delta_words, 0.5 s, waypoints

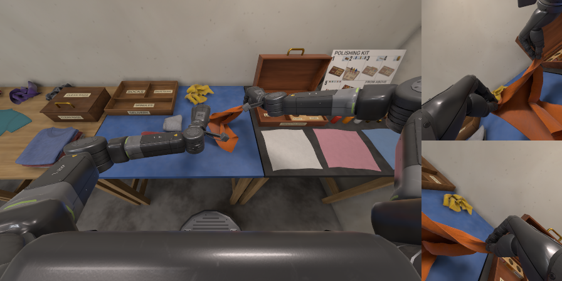R 178 471 560, -10 91 40, -22 -41 88, 0, tips 13 39 126, 21 50 126, 5 54 128, -12 47 122, -28 48 110. L -19 473 468, 7 79 61, -9 61 -79, 0, tips 14 -40 125, 20 -49 125, 5 -48 126, -13 -47 121, -27 -49 110. Base. Head 0 54. Camera 624, 0 82 58, 100 0 0

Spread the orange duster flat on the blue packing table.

R up 50 near 60 tipaway 0t504525490i500487494m499491495r500500500l500500500 L left 10 up 50 near 20 tipnear 5 cw 2 tipleft 1t503476490i499514494m500508496r500500500l500500500 B500500500
